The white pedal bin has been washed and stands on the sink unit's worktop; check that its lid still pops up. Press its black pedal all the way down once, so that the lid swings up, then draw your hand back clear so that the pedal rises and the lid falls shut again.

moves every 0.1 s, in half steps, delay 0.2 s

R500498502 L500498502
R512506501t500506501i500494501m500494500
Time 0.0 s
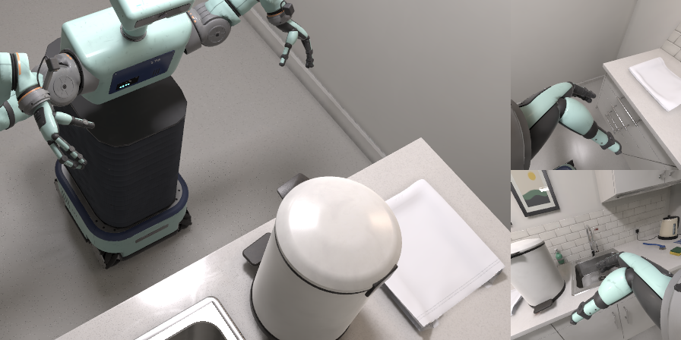C555 R455775444586551494495496400081t513490603i518589604m503590605e372813467 L572795534506568427418462457080t513510603i518411604m503411605e569780623

R531516499500502500500t500511501i500489501m500488500
R554528496500504500500t500511501i500488501m500488500
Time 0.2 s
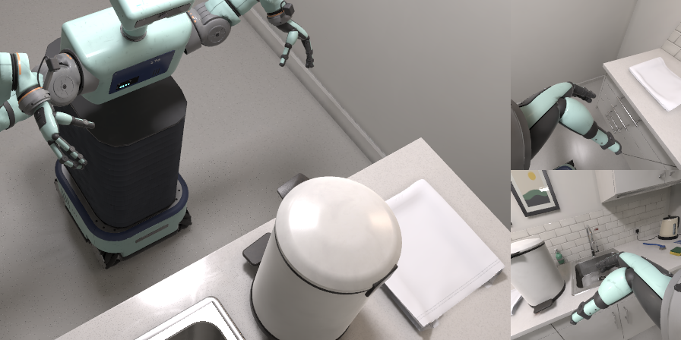C555 R456776444586551494495496400081t513491604i518588605m503589605e372813467 L572795534506568427418462457080t513510603i518411604m503411605e569779623

R575540494498506500500t500512500i500489500m500488500e515472495
R583546494498508500500t500511500i500489500m500488500e531478480
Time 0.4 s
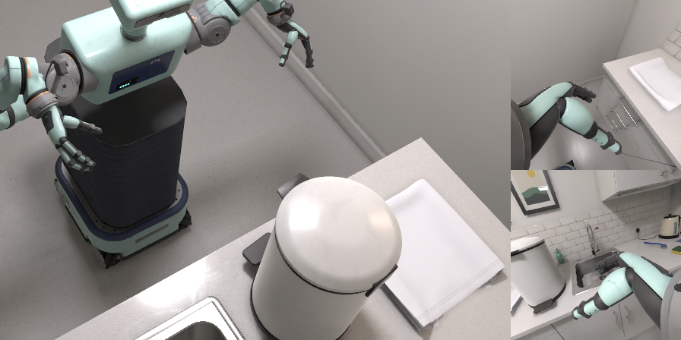C555 R462779443586551493494496400068t513499605i518579606m503580605e373810467 L572795534506568427418462457080t513510603i518411604m503411605e569779623

R584548492500508500500t500512500i500489500m500488500e554494461
R586548491500506500500t500513500i500489500m500488500 L499496504
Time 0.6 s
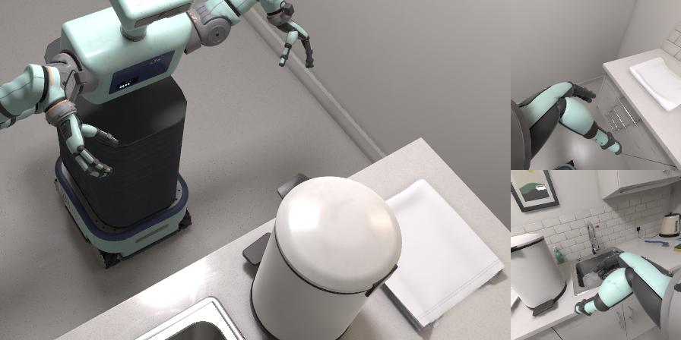C555 R471785442585551489491495401055t513505605i518573606m503573605e376808465 L572795534506568427418462457080t513510603i518411604m503411605e569779623

R588548493498506500500t500511500i500488500m500488500
R587548495498506500500t500510500i500494500m500495500
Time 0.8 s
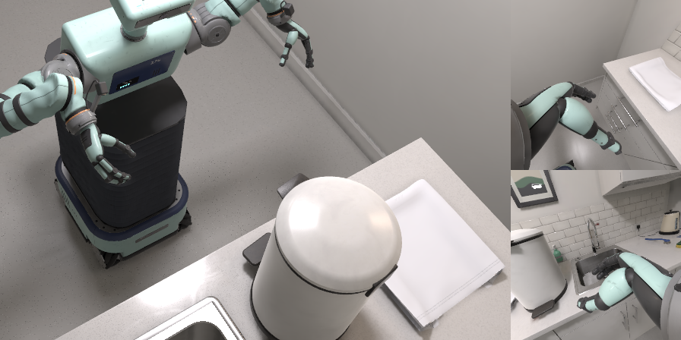C555 R481791440585552487488495401041t513512605i518566606m503566605e384808460 L572795534506568427418462457080t513510603i518411604m503411605e569780623

R587548495500506500500t500503500i500495500m500495500 L499498504
R587548495500508500500t500503500e582504471
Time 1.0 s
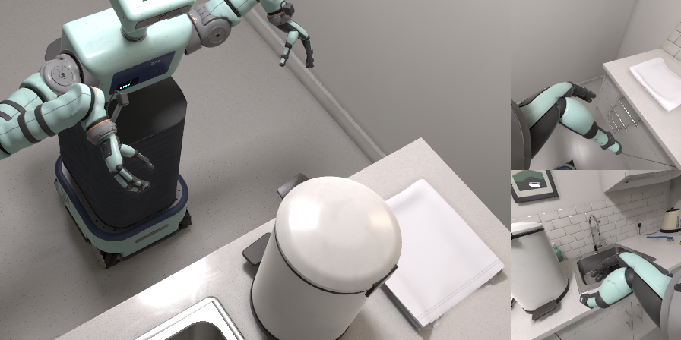C555 R491797439584552485486495401029t513518605i518560606m503560605e393810455 L572795534506568427418462457080t513510603i518411604m503411605e569780623

R588548493498508500500t500502499i500495499m500497499e574488482
R588548493498506500500t501509498i500492498m500496499e567458495
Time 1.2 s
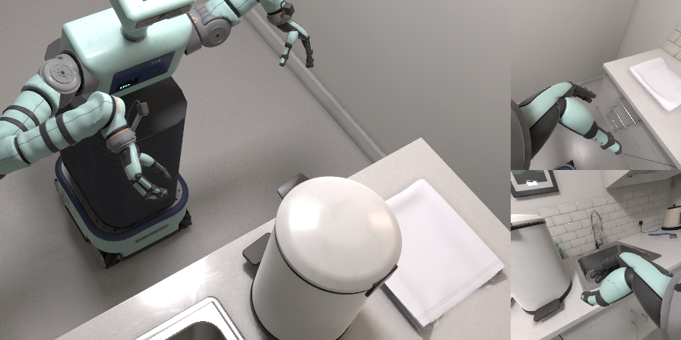C555 R501802438583552483483495402026t513520605i518558606m503558605e402810451 L572795534506568427418462457080t513510603i518411604m503411605e569780623

R585548495500506500500t500501500i500499500m500499500e565434504
R584546492500508500500i500502500e573430512 Le501498496
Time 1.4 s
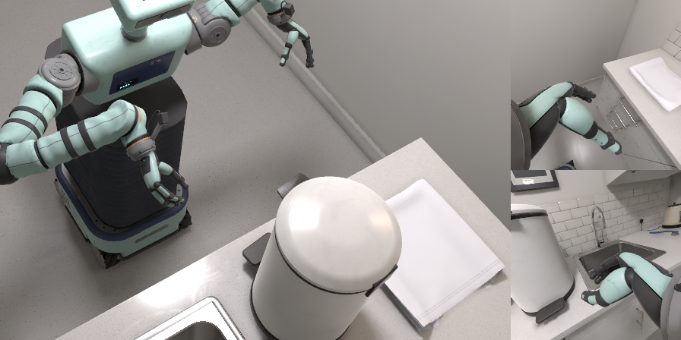C555 R511808437583552481481495402021t513522604i518555605m503557605e410806451 L572795534506568427418462457080t513510603i518411604m503411605e569780623

R582548492498508500500i500504501e585442515
R577544493498506500500m500501500e586458517
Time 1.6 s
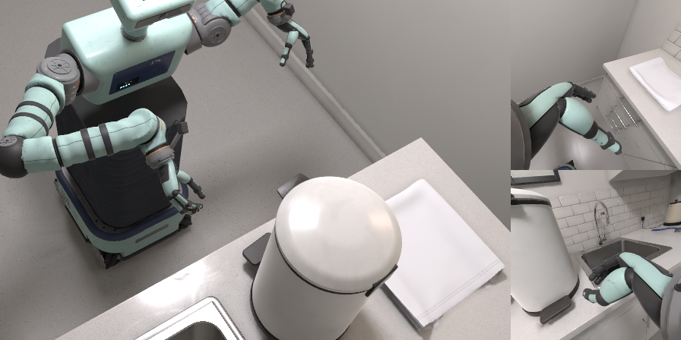C555 R518812436583552479478495402018t513524604i518554605m503556605e414802451 L572795534506568427418462457080t513510603i518411604m503411605e569780623

R569538493500506500500e583480515
R555530494e569492513
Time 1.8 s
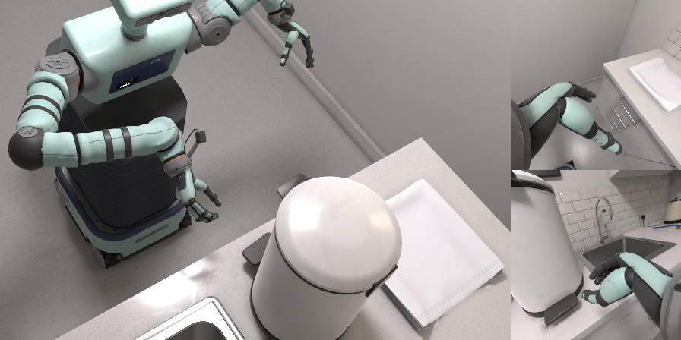C555 R529819435582552476475494403022t513522604i518557605m503557605e427793454 L572795534506568427418462457080t513510603i518411604m503411605e569779623

R538520496500504500500e548490513
R521510499e531494509
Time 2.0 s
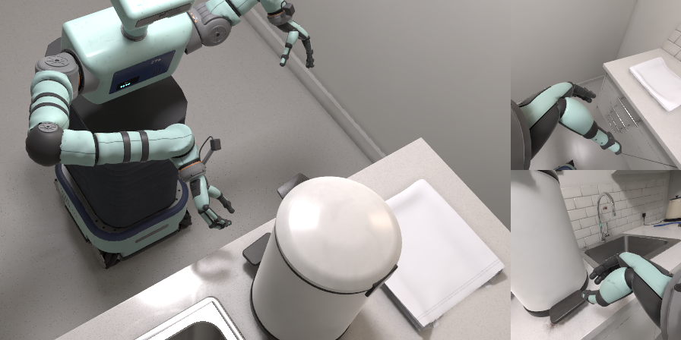C555 R536823434581553475474494404023t513522605i518557605m503557605e435792455 L572795534506568427418462457080t513510603i518411604m503411605e569780623

R506500501
hold
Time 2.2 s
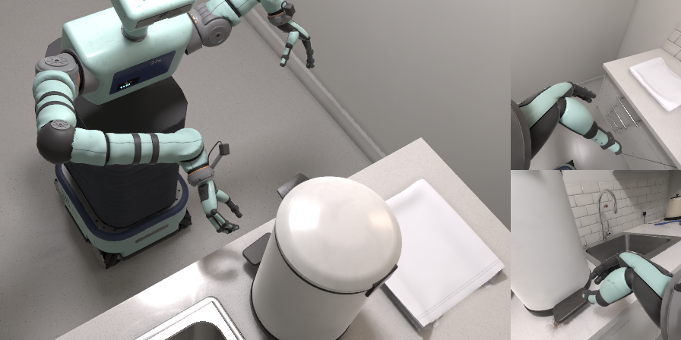C555 R539825433581553474473494404023t513522605i518557605m503557605e437791456 L572795534506568427418462457080t513510603i518411604m503411605e569780623

hold
hold
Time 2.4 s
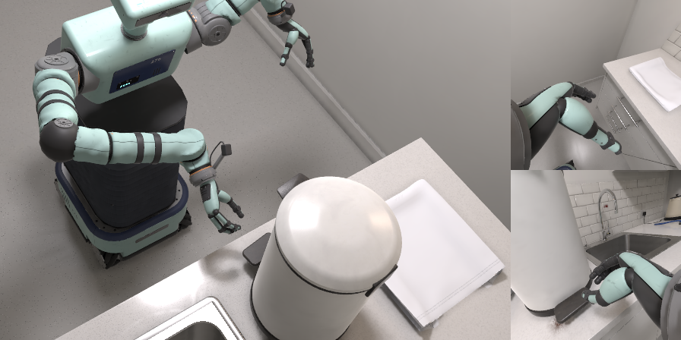C555 R539825433581553474473494404023t513522605i518557605m503557605e439790457 L572795534506568427418462457080t513510603i518411604m503411605e569779623

hold
hold
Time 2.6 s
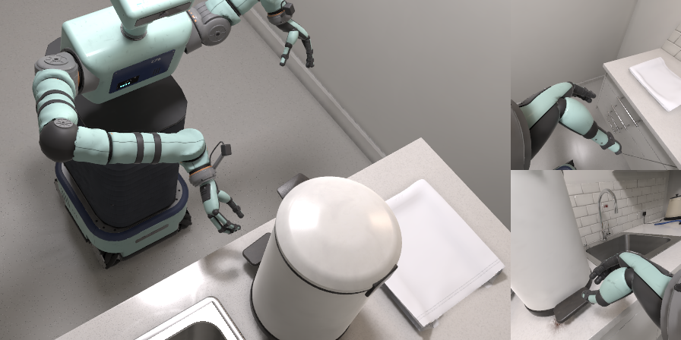C555 R539825433581553474473494404023t513522605i518557605m503557605e439791456 L572795534506568427418462457080t513510603i518411604m503411605e569779623

R495492503
hold
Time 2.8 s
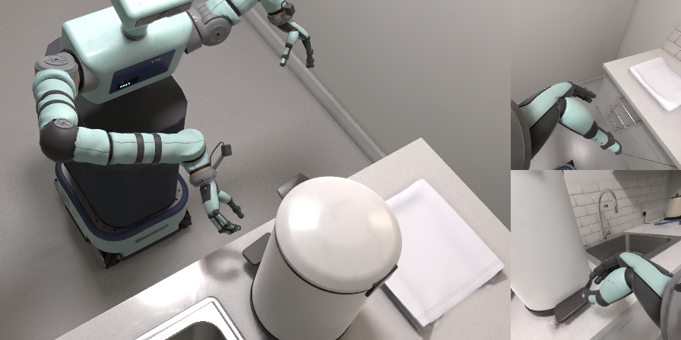C555 R539825433581553474473494404023t513522605i518557605m503557605e439791456 L572795534506568427418462457080t513510603i518411604m503411605e569779623

hold
hold
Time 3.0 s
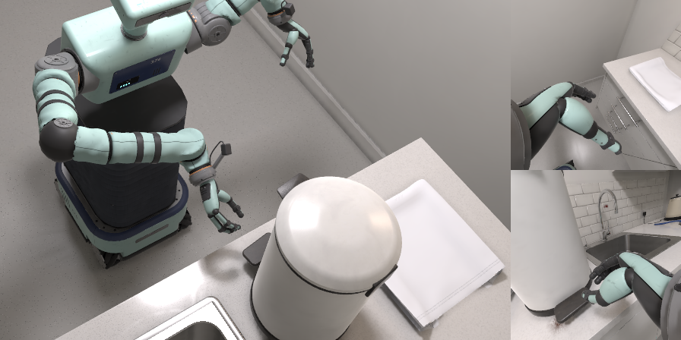C555 R539825434581553474473494404023t513522605i518557605m503557605e438790457 L572795534506568427418462457080t513510603i518411604m503411605e569779623

R520504492t500506500i500495500m500495500
R544514485e551510511
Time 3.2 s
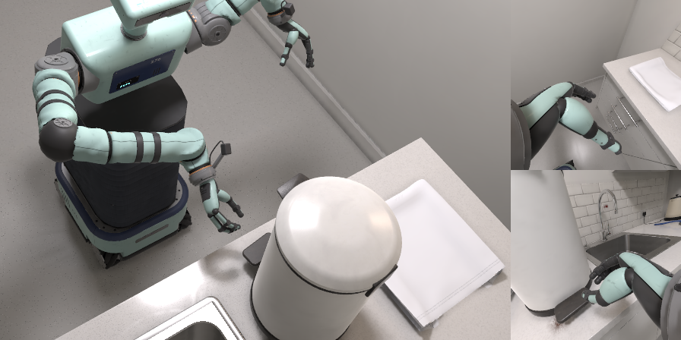C555 R539825433581553474473494404023t513522605i518557605m503557605e439790457 L572795534506568427418462457080t513510603i518411604m503411605e569779623

R559528483i500494500e565506519
R564538482t500505500i500494500m500495500e570508524
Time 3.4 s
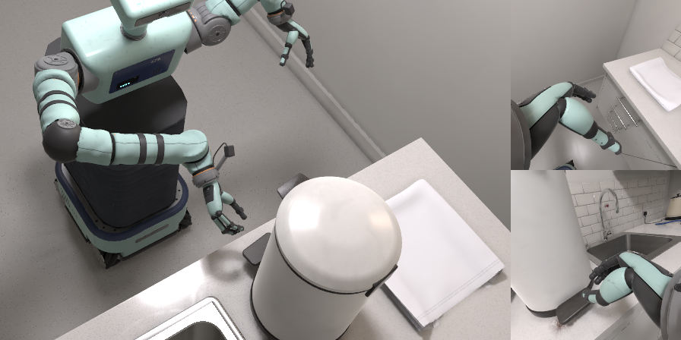C555 R542826432581553474473494404019t513524605i518555606m503555605e440791457 L572795534506568427418462457080t513510603i518411604m503411605e569779623

R546544488t500504500i500494500m500495500e559512521
R524548493t500505500i500494500m500495500e542518514
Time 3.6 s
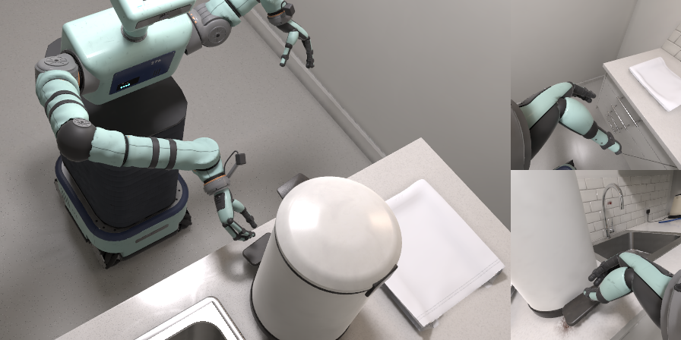C555 R550830430581553474473494404012t513527605i518552606m503552605e447792459 L572795534506568427418462457080t513510603i518411604m503411605e569780623

R509544496t500505500i500494500m500495500e527516508
R498540500t500505500i500494500m500495500e518518502
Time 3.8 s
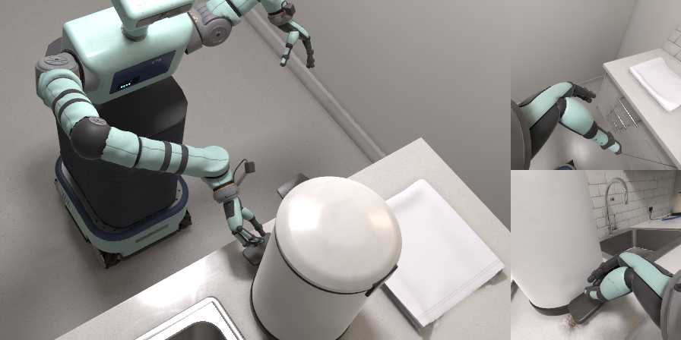C555 R555837428581553474473494404005t513530605i518547606m503548605e456793462 L572795534506568427418462457080t513510603i518411604m503411605e569780623

R496536501t500505500m500495500e513520499
R498542502t500504499i500495499m500499500e516518502
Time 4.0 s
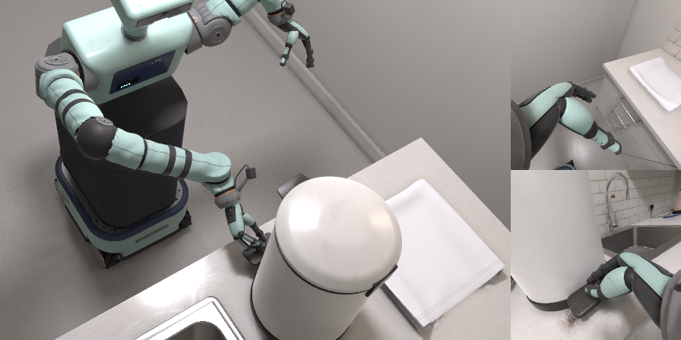C555 R555840428581552474473494404001t513532605i518545606m504546605e457794462 L572795534506568427418462457080t513510603i518411604m503411605e569780623

R500548500t501514495i499490496m500494498e516516504
R500546500t501507497i499495498m499495498e516514504
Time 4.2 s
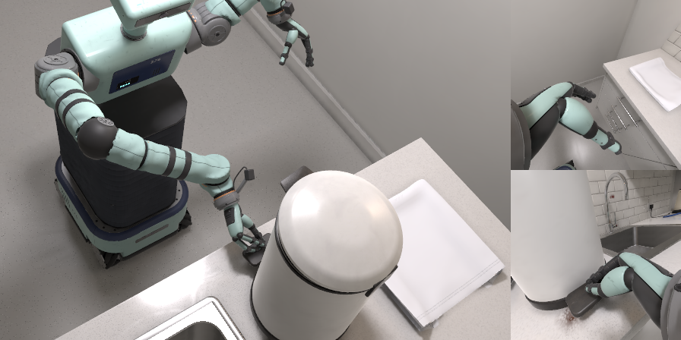C555 R555841428582551473473493404000t513534605i518542606m504546606e458795462 L572795535506568427418462457080t513510603i518411604m503411605e569780623

R500540500t501504499i499497499m499496500
R498532502m499496499
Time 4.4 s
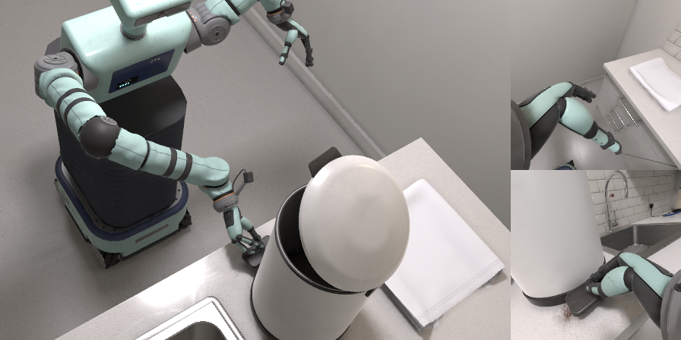C555 R555845428582551473473493404000t512536604i518542605m505546605e459795463 L572795535506568427418462457080t513510603i518411604m503411605e569780623

R498520502
hold
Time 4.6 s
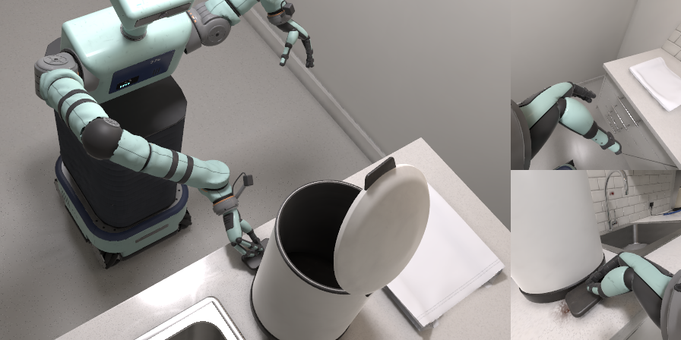C555 R555847428581551473472493404000t512536604i518543606m505546605e460796463 L572795534506568427418462457080t513510603i518411604m503411605e569780622

Ri500497499
hold
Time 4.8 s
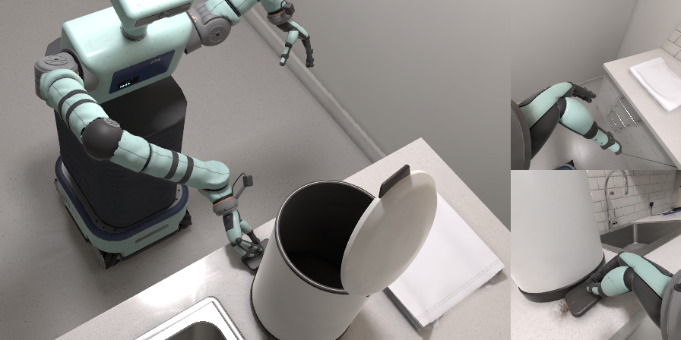C555 R555847428582551473473493404000t512535605i518542606m505546605e460796463 L572795534506568427418462457080t513510603i518411604m503411605e569780622

R498512502t501503498i500498499m499497499
R498496502t500491501i501509502m499507502
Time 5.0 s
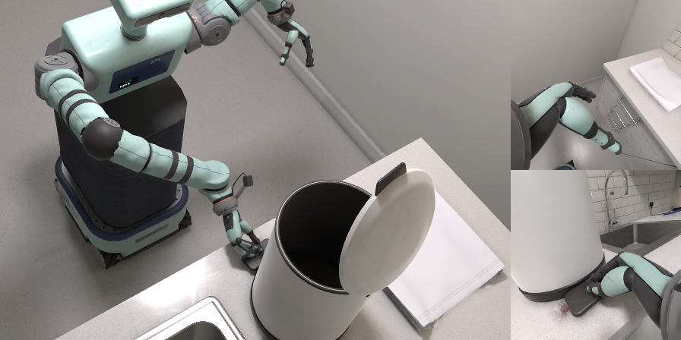C555 R555847428581551473473493404000t512536605i518542606m505546605e460796463 L572795534506568427418462457080t513510603i518411604m503411605e569780622

R498476502t500469502i501530503m500528503
R495446503t499458500i502543500m499540501
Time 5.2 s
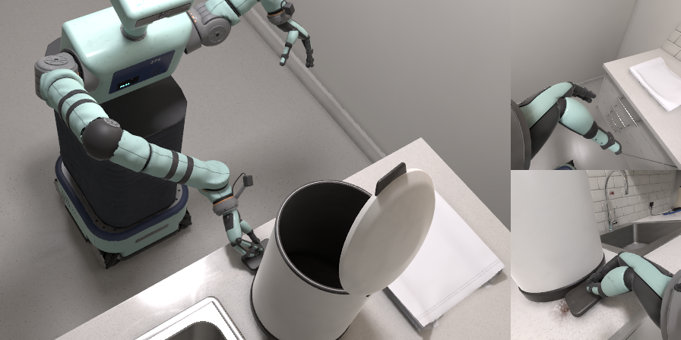C555 R555847428581552473473493404000t512535604i518542605m505546605e460796463 L572795534506568427418462457080t513510603i518411604m503411605e569780622

R488426510t501462498i500540497m499535499
R474420517i499524495
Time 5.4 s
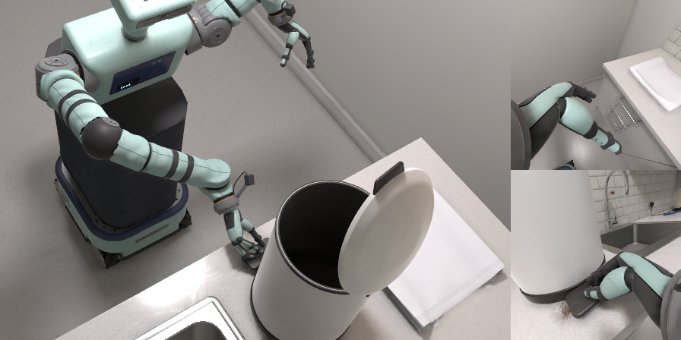C555 R555842428581553474473494404042t511512607i519565609m504568609e458793464 L573795534506568427418462457080t513510603i518411604m503411605e569780623

R464420523m499510498
R450434532
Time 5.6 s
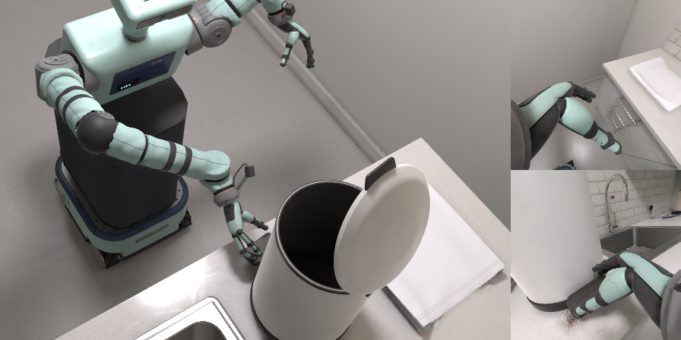C555 R554836429581552474473494404074t512496605i519582607m504583607e457790464 L572795534506568427418462457080t513510603i518411604m503411605e569780623

R438450537
R431460542
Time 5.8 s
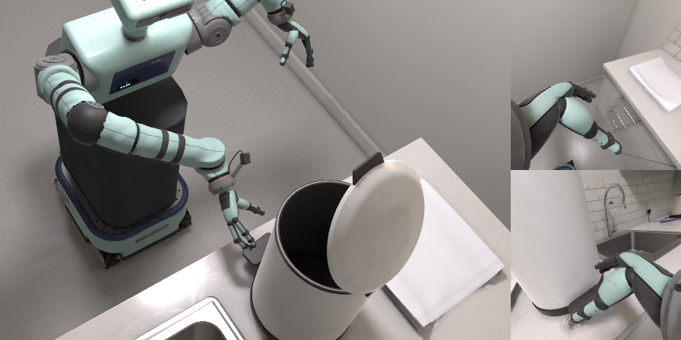C555 R549827432581552474473494404081t512490603i518586605m503588606e452784465 L572795534506568427418462457080t513510603i518411604m503411605e569780623

R429468543
R438476539e455468510
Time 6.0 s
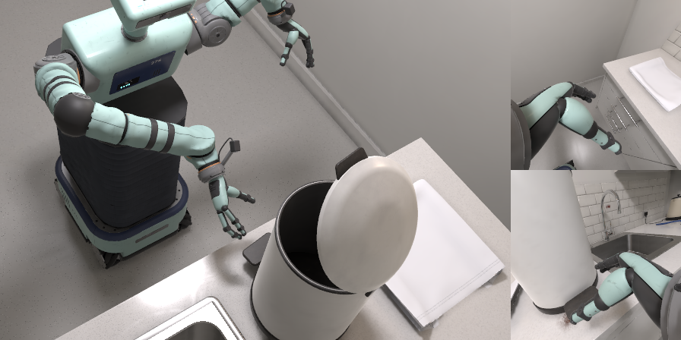C555 R540822438581552474473494404081t512490603i518586605m503590606e442776466 L572795534506568427418462457080t513510603i518411604m503411605e569780623

R452484530
R474492517
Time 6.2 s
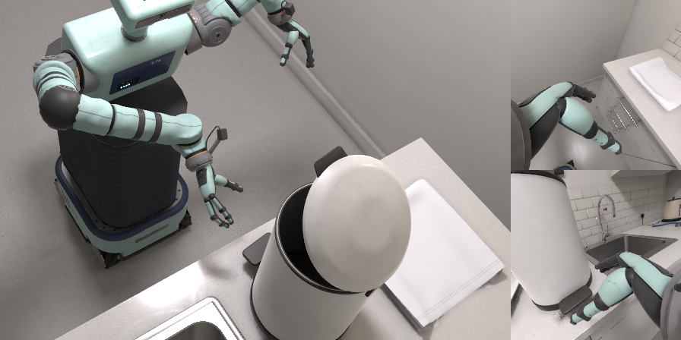C555 R533819442581552474473494404081t512490603i518586605m503590606e436772467 L572795534506568427418462457080t513510603i518411604m503411605e569780623

R490498506
hold
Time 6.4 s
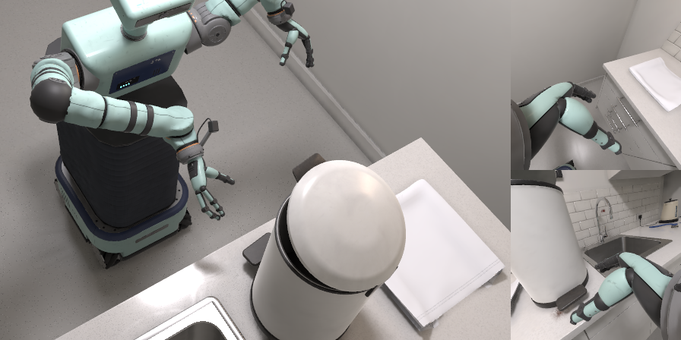C555 R530818444581552474473494404081t512490603i518586605m503590606e435771468 L572795534506568427418462457080t513510603i518411604m503411605e569780623

hold
hold
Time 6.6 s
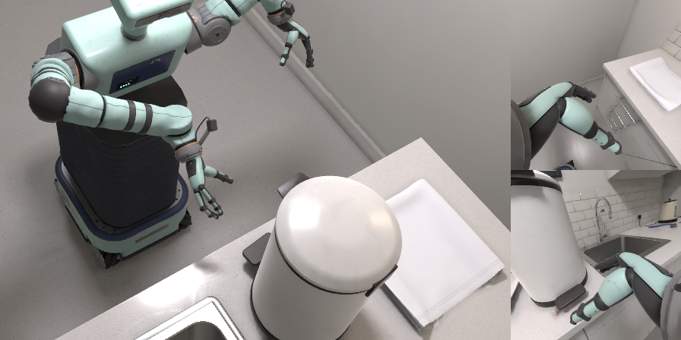C555 R530818445581552474473494404081t512490603i518586605m503590606e434771468 L572795534506568427418462457080t513510603i518411604m503411605e569780623

hold
hold
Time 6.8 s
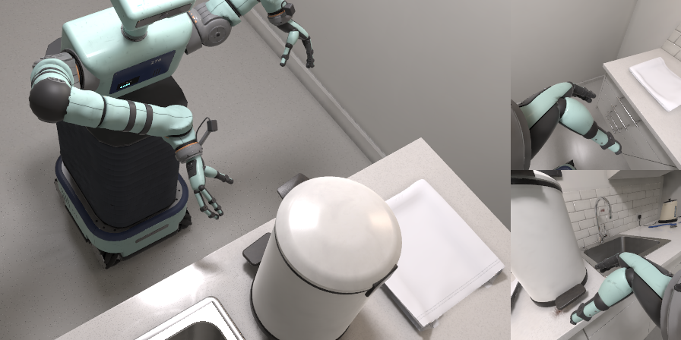C555 R530818445581553474473494404081t512490603i518586605m503590606e434771468 L572795534506568427418462457080t513510603i518411604m503411605e569780623

hold
hold
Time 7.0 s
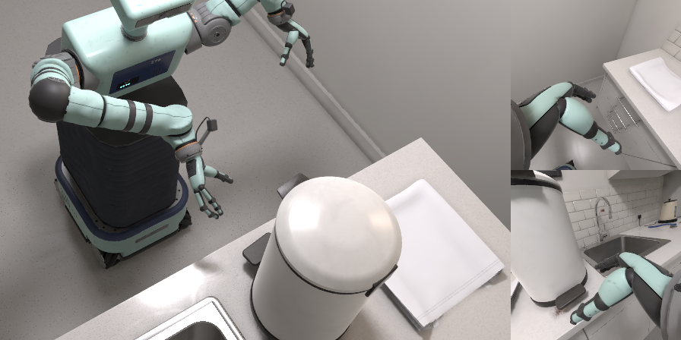C555 R530818445581553474473494404081t512490603i518586605m503590606e434771468 L572795534506568427418462457080t513510603i518411604m503411605e569780623

hold
hold
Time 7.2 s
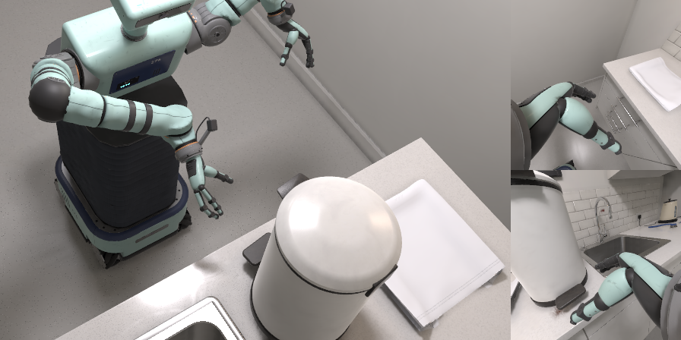C555 R530818445581553474473494404081t512490603i518586605m503590606e434771468 L572795534506568427418462457080t513510603i518411604m503411605e569780623

hold
hold
